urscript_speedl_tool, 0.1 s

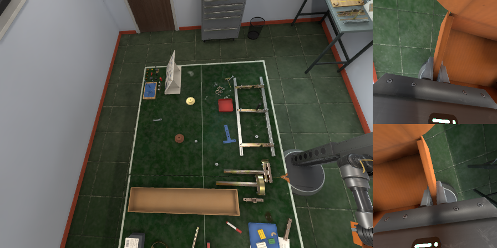R 1058 1421 -298, -3 98 -21, -98 0 17, 9. L 1266 1421 -334, -3 98 -20, -98 1 17, 9. Base. Camera 1584, -10 93 37, 99 10 0

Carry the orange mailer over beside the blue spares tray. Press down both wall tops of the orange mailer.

speedl(in_tool([0.000, 0.000, 0.000, 0.00, 0.00, 0.00]), a=5) # right
rq_move(242) # right
speedl(in_tool([0.000, 0.000, 0.000, 0.00, 0.00, 0.00]), a=5) # left
rq_move(255) # left
set_base([0.214, -0.001, -0.06])
